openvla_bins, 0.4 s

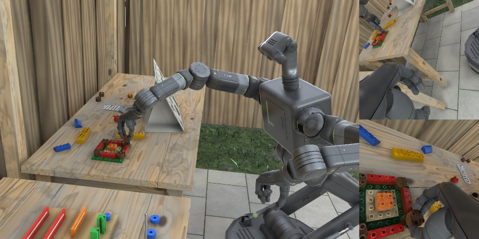R -226 72 1530, -6 92 38, -70 -31 65, 24, tips 14 27 124, 24 66 125, 6 66 125, -10 43 56, -22 42 51. L 271 247 1064, -6 92 38, 51 36 -78, 28, tips 15 -25 124, 24 -68 125, 6 -68 125, -10 -40 66, -21 -39 60. Base. Camera 724, 6 -92 -38

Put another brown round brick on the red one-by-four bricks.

128 134 130 125 128 132 26 128 128 128 128 128 128 128 128 128 128 128 128 128 128 128 128 128 128 128 128 128 74 128 128 128 128 128 128 128 128 128 128 128 128 128 128 128 128 128 128
